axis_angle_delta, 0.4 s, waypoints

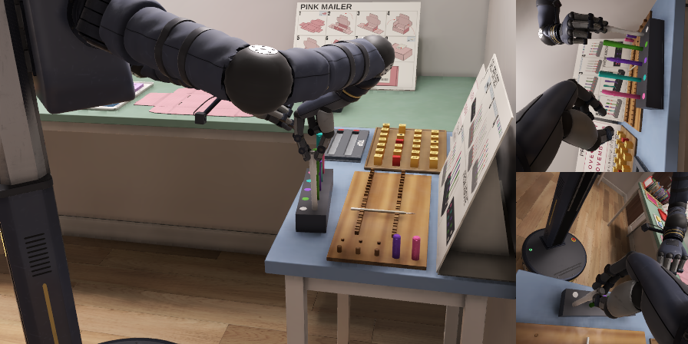R 390 -330 158, -4 0 -100, -51 86 2, 3, tips 14 38 124, 24 56 125, 6 56 125, -10 43 56, -22 41 51. L 472 -92 130, 70 -31 -64, 7 93 -37, 9, tips 15 -30 124, 16 -64 125, 6 -44 74, -10 -41 66, -22 -39 59. Base. Camera -205 -1308 615, 40 83 -39, 89 -45 -5

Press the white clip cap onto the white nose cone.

right position: 0.0 -0.2 -0.9; rotation: -0.87 0.35 0.35 0.2; gripper: 0.0; thumb: 0.1 1.4 -0.5; index: -0.2 -0.9 -0.3; middle: 0.0 -0.7 -0.3; ring: 0.0 0.0 0.0; little: 0.0 0.0 0.0
left position: 0.0 -0.1 0.0; thumb: 0.0 0.0 0.0; index: 0.0 0.1 0.0; middle: 0.0 0.0 0.0; ring: 0.0 0.0 0.0; little: 0.0 0.0 -0.1
base: 0.0 0.0 0.0
